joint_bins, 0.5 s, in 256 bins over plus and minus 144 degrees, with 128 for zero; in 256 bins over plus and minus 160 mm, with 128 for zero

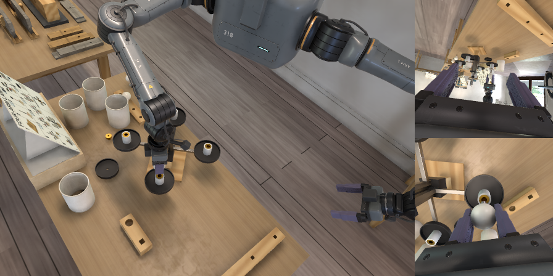R joints 88 16 -113 87 -67 -1 -150, 482 -77 258, -1 -1 -100, 76 65 -1, 42. L joints 103 93 -127 83 -71 53 -6, 312 499 349, 7 -78 -62, 100 9 0, 94. Torso joints 562. Base. Camera 947 273 1145, -59 -24 -77, -51 85 12

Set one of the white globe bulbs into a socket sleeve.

127 128 128 127 129 128 128 86 128 128 128 128 128 128 128 255 128 128 128 128
